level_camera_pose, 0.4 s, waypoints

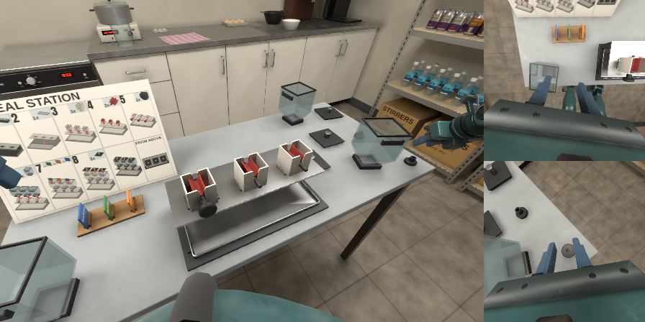R 587 397 529, 5 81 59, 100 0 -8, 32. L -319 183 167, -4 98 17, 98 1 19, 50. Base. Camera 484, 0 67 74, 100 0 0
R647599382505581559600500492032 L420546292496598517598501519050 B500500500

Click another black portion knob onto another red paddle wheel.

R647614382504581558600500493032
